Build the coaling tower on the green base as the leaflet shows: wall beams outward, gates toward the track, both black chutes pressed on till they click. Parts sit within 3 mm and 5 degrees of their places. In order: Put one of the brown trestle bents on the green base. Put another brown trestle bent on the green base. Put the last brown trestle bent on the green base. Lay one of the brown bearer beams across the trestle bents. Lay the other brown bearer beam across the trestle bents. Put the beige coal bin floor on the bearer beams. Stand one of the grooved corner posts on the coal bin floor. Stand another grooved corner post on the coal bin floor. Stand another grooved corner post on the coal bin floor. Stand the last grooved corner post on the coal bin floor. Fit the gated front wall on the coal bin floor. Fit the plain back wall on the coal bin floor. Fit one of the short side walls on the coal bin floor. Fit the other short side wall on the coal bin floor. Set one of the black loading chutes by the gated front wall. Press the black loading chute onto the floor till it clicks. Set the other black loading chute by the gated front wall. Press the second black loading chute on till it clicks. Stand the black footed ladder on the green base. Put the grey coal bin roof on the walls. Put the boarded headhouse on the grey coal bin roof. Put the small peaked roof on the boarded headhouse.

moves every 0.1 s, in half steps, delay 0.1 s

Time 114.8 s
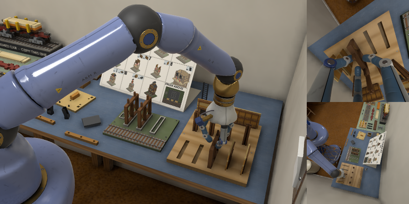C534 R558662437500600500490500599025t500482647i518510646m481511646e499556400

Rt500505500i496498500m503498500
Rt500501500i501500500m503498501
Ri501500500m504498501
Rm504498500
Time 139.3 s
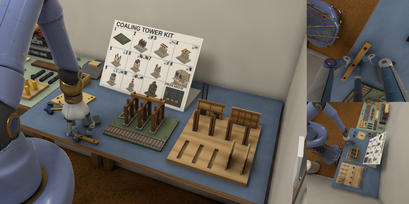C534 R442682467499600500540500592023t500481647i517510647m482510647e435544436

Rt500500499i495497500m504497500
Ri495497500m500499500
Rt500500499i494496499
Rt500506498i497498498m504497498
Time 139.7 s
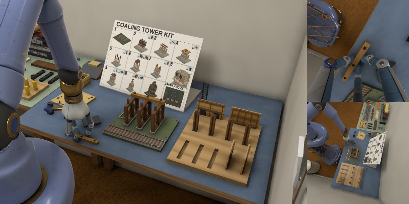C534 R442682467499600500540500592019t500481647i514508647m485509647e435544435

Rt500510497i494496496m509495496
Rt500511496i494495495m510494495
Ri494493495
R500494500m504493497
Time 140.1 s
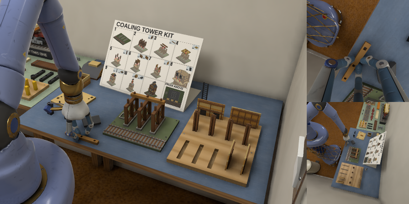C534 R442682467499600500540500592013t500483647i510509645m489509645e435544436

R500486500i497493497
R499482498m502493498
R500484500i494494497m506495497
R500490500
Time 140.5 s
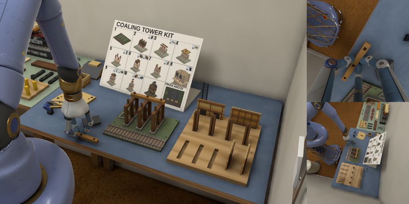C534 R442679467499600500540500592013t500483647i510508645m489508645e435542434

R500494500
hold
Ri498494498m502494498
hold
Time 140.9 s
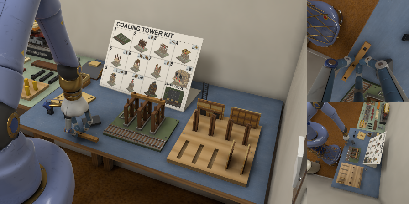C534 R442678467499600500540500592010t500483647i507508645m492508644e435541434

hold
R511486503
R522468507i497495497m503495497
R542444512
R561426518
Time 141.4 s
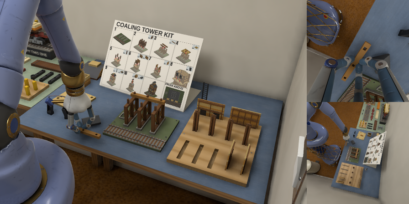C534 R445673468499600500540500592010t500483647i507508644m492508644e436539432

R578418525497502499500
R589418528496500500500
R598426532494500501500
R606438535493500499500
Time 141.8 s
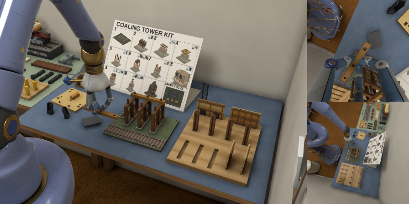C534 R463655473499600499540502591010t500483647i507508644m492508644e443531424

R612456536493500499500
R611476535493500499500
R592494529495500498500
R567508521496500497500
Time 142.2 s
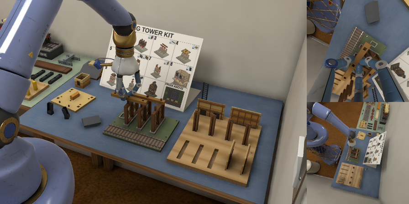C534 R487647480499600493541507591010t500483647i507508644m492508644e453536426

R539512514
R522510507500500500500
hold
hold
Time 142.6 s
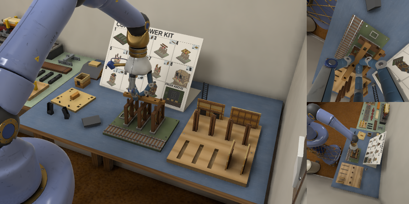C534 R495649483499600491541508591010t500483647i507508644m492508644e459543429

R500500500
R500500500
hold
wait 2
R500502500
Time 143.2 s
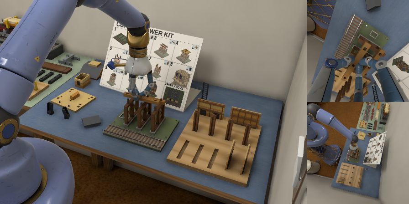C534 R495649483500600492540508591010t500483647i507508644m492508644e459543429

R501506502497500499500
R501508502496500500500
R499510503496502502500
R501508502496502502500
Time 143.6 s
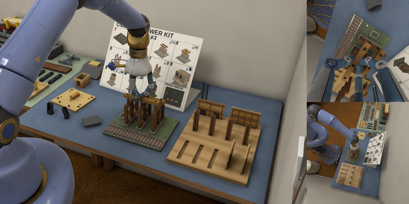C534 R495650483499599490541510591010t500483647i507508644m492508644e459545430

R500508500498500501500
R500508500
R500506500
R500506500
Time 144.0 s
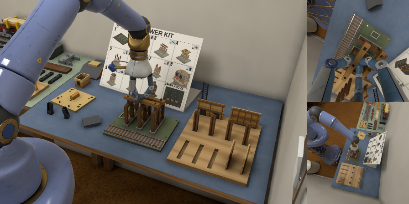C534 R495652483499599489541511591010t500483647i507508644m492508644e459547431

R500508500
R500510500
R500510500
R500510500
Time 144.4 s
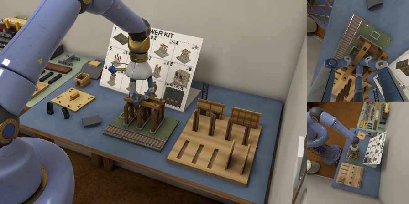C534 R495654483499599489541511591010t500483647i507508644m492508644e460548432

R500510500
R500510500
R500510500
R500506500
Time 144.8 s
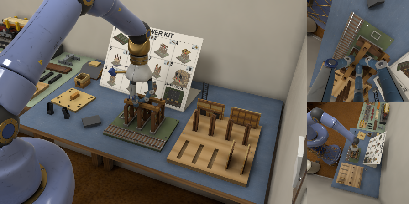C534 R495657483499599489541511591010t500483647i507508644m492508644e460549432

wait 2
Rt500508497i499496499m501496499
Rt500502499i505499501m495499501
Rt500495499i512503502m488503502
Rt500493500i514504503m487504503
Rt500493499i514504502m487504502
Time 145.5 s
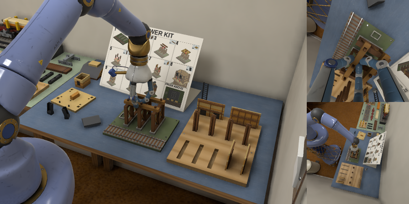C534 R495657483499599489541511591015t500481647i510509645m489509644e460549432

Rt500496500i507503501m489505502
Ri502501500m491505502
Rm492505502
R500494500m494505503
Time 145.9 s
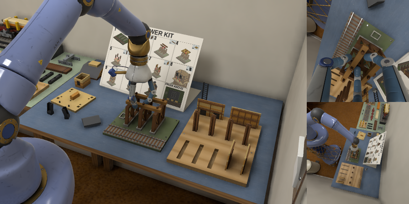C534 R495657483499599489541511591034t500475646i523512647m479511645e460549432

R501476502
R489456506t500499500i500501500m500501501
R467444510m503498499
R435456514m504498499
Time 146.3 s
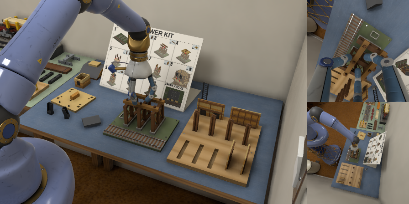C534 R494652484499599489541511591039t500474646i522513647m473515648e459546431

R401484513500502500500
R376508513502504499500
R371520513504506500500
R373524512504508500500
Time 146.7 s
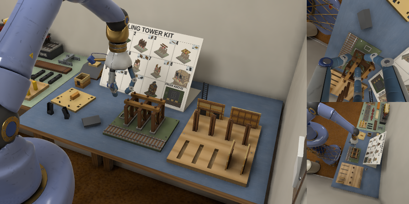C534 R474647487499599490542510590037t500474646i522513647m477514647e448540431

R375528511504508500500
R375528511506508499500
R375530511507508501500
R377532510505506502500
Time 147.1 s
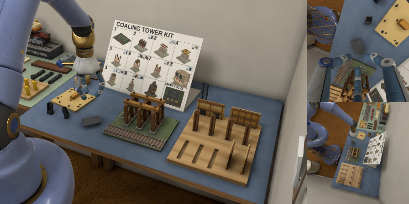C534 R447653491500600494548505588037t500474646i522513647m477514647e434539432

R381534510503504501500
R396530512
R419524509
R445516506503500501500
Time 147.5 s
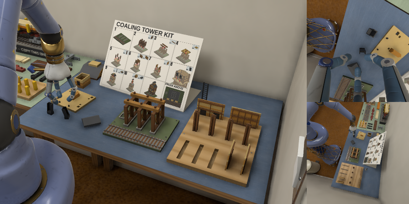C534 R421661494500600496551503586037t500474646i522513647m477513647e421543435

R467510501
R485506501
hold
R500500500
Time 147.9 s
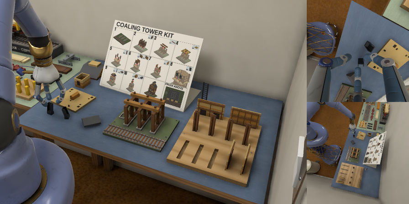C534 R412663495500600497551503586037t500474646i522513647m477513647e416546436

hold
hold
B502499500
B507496500
B515491501
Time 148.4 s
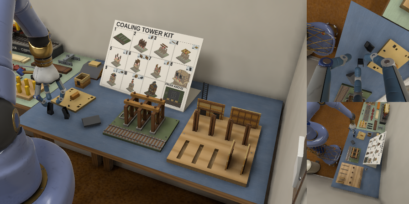C534 R413663495500600497551502586037t500474646i522513647m477513647e416546436

B523487501
B529484501
B534481501
B538478501
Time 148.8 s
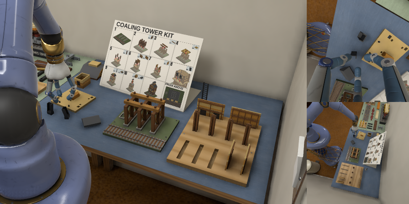C534 R422663503500600497551502586037t500474646i522513647m477513647e425546442

B540477501
B540477502
B538478502
B535480501
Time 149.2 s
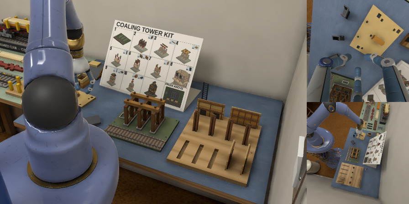C534 R438663514499600497550503586037t500474646i522513647m477513647e440546454

B531483501
B525486501
B517490500
B509495500
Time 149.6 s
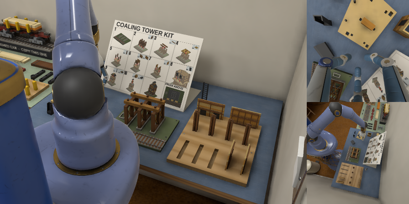C534 R449664523499600497550503587037t500474646i522513647m477513647e453546463

hold
hold
hold
hold
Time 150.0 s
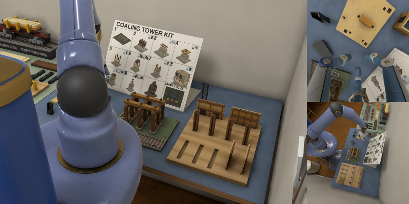C534 R450663523499600497550503587037t500474646i522513647m477513647e455546464

R480504501
R459508503
R429512508502504499500
R405514509
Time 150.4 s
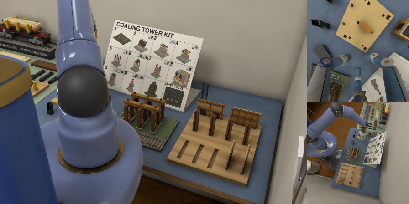C534 R444665524500600497550503586037t500474646i522513647m477513647e452547465

R409514507504504500500
R426510505504504500500
R452506503
R472506503
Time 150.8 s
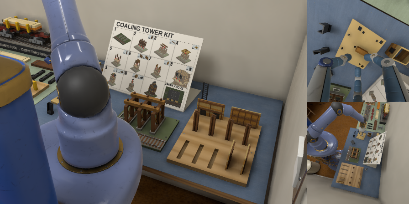C534 R426667526500600500553500585037t500474646i522513647m477513647e441553464

hold
R498500501
hold
R500500500500502500500
hold
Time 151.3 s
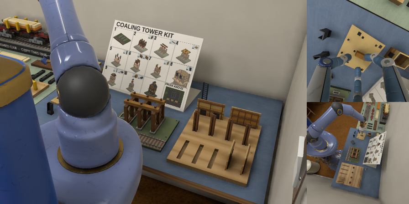C534 R424668527500600500553500585037t500474646i522513647m477513647e440555465

hold
hold
R504514503
R505532504501502502500
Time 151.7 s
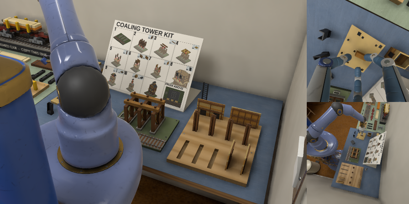C534 R424668527500600500554500584037t500474646i522513647m477513647e439555465

R504540503
R503540501
R500532500
R500520500
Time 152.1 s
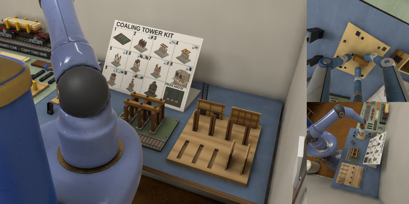C534 R425677527500600500554500584037t500474646i522513647m477513647e440560467

hold
R500502500
hold
hold
R500498500t500502500i498498500m503498500
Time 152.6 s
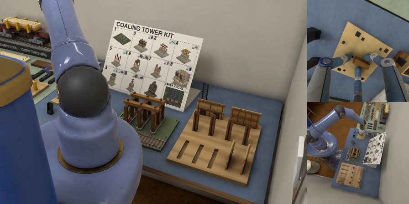C534 R424679527500600500554500584037t500474646i522513647m477513647e439562468

Rt500504500i496497500m505497500
Rt500504500i496497500m505497500
Rt500504500i495497500m505497499
Rt500504501i495497500m505497500
Rt500504500i495497500m505497500
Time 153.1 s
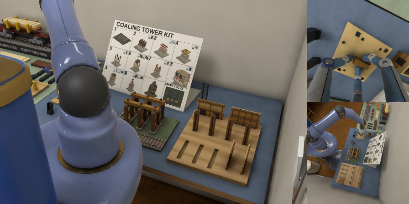C534 R424679527500600500554500584027t500478646i518510647m482511647e439562468

Rt500505500i495497500m504497500
Rt500506500i495497500m505497500
Rt500503500i499500499m501500499
Rt500503498i494497497m506497497
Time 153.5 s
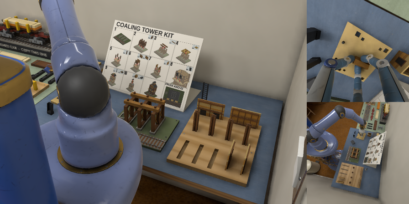C534 R424679527500600500554500584018t500482647i515508648m485508648e439562468

Rt500506496i490495494m510494494
Rt500508496i487493493m513492493
R500498500t500508496m513493493
R500488500m512494494
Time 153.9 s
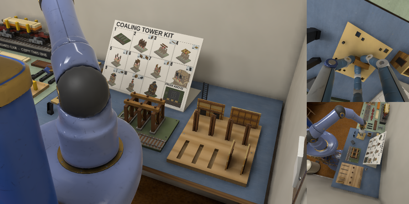C534 R424679527500600500554500584016t500483646i514507647m486507647e439562468

R500480500
R500480500
R501486497
R501492497
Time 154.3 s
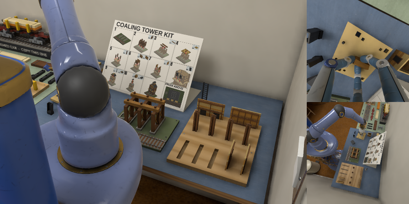C534 R424676527499600500554500584015t500484646i514507647m486507647e440560467

R500494500
hold
hold
hold
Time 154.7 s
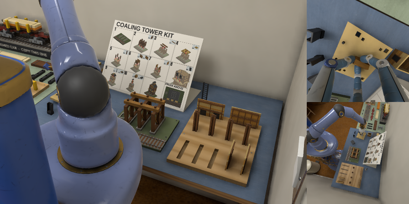C534 R424675527500600500554500584015t500484646i514507647m486507647e440559467

R513486495
R528470490
R550450483502498499500
R572436478502496499500
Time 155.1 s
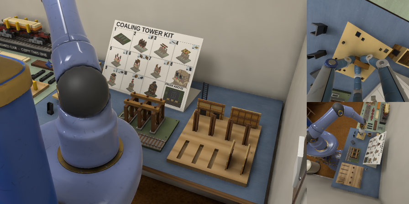C534 R429671526500600500554500584015t500484646i514507647m486507647e441556466

R588428474499496498500
R600428470497496499500
R607434467497494499500i488495494m513495494
R610438465499494498500
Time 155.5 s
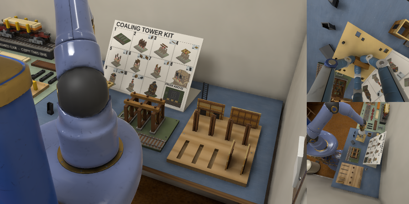C534 R448656519500600501551499586015t500484646i514507647m486507647e452540459

R613446466499494498500
R617456464497494499500
R623468463497494499500
R623476463499494498500
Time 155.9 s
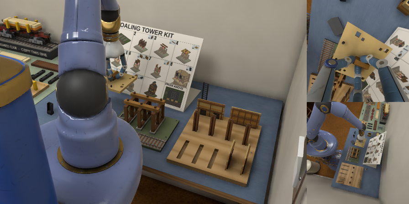C534 R473645511500600501547499588015t500484646i514507647m486508647e465528451

R620488462499494498500
R615500465499494498500
R592508472499494498500
R568514478
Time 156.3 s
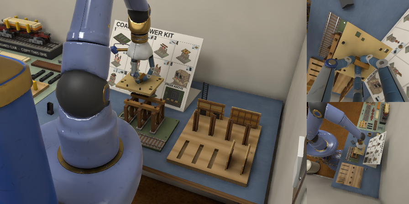C534 R499644503500600501543499590015t500484646i514507647m486508647e478524446

R541512488
R521508493500498500500
R510502497
hold
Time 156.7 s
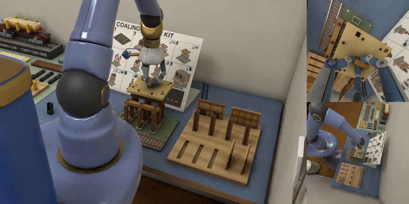C534 R507646500500600500541499591015t500484646i514507647m486508647e484525446

hold
hold
hold
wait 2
R494500488
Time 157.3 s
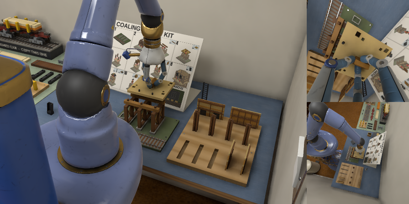C534 R507646500500600500541499591015t500484646i514507647m486508647e484525446

R488500472500502500500i487496494
R480502457
R476504445499502498500
R477502447
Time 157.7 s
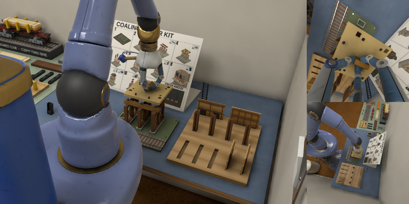C534 R503647493501600501542499591015t500484646i513508647m486508647e483523444

R480500458
R488500472
R494500485
hold
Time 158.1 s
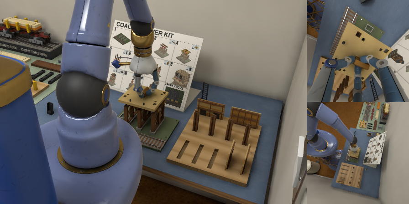C534 R499647485501600500542499591015t500484646i513508647m486508647e480519439

hold
hold
Rt500506497m514495493
hold
hold
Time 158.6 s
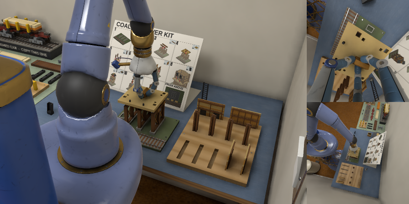C534 R499647485501600500542499591015t500484646i513508647m486508647e480519439

hold
R499500498
R499502498502498499500
R501504497
R501504497
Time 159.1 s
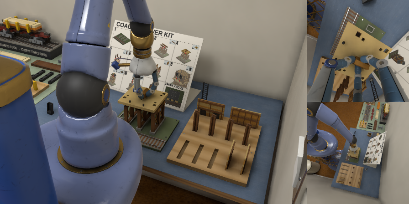C534 R499648485502600501542499591015t500484646i513508647m486508647e480519439

R499504498
R500504500500498500500
R500504500
R500506500
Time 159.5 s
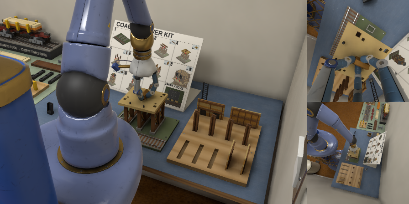C534 R499649484502600501541499591015t500484646i513508647m486508647e480520440

R500506500
R500506500
R500504500
R499502498
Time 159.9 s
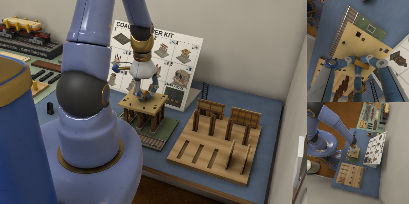C534 R499651484502600501541498591015t500484646i513508647m486508647e481521441

hold
R500498500
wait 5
R500500500t500504498i489496494m512496494
Rt500502499i495498498m505498498
Rt500499500i501500500m499500500
Rt500499500i501501500m499501500
Rt500498500i501501500m499501500
Rt500498500i502501500m499501500
Rt500496500i504503500m496503500
Rt500495501i506504500m494504500
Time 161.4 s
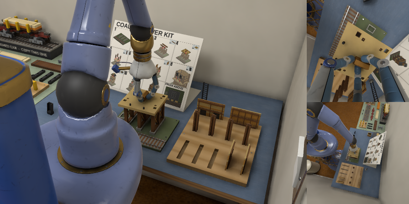C534 R499651484502600501541498591020t500482646i516509647m484509647e481521441

Ri504503500
Rm497501500
Ri501500500
R500486500t500499500
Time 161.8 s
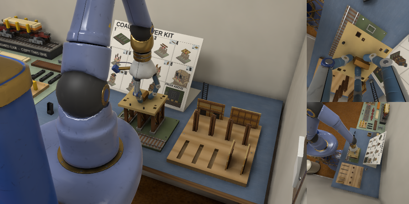C534 R499651484502600501541499591031t500477647i520512647m479512647e481521441

R502470499t500498500i501500500
R512454496m500501500
R528442492
R561460486500496500500
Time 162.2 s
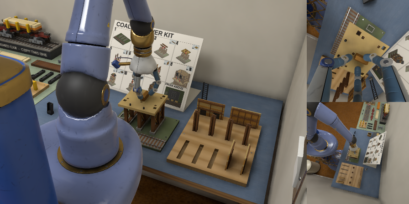C534 R500645484502600501541498591033t500475647i521512647m479512647e480518437

R595490480498492501500
R614514476498486501500
R618524475500482500500
R611528476500480500500
